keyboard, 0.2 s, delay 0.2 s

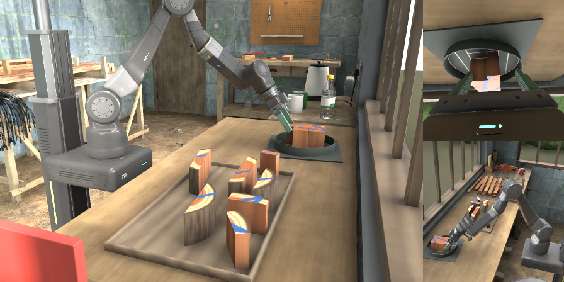R 281 327 1256, 55 82 -15, 26 1 97, 97. Base. Camera 402, 0 29 96, 100 0 0

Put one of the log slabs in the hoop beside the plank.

> a5 r24 s15
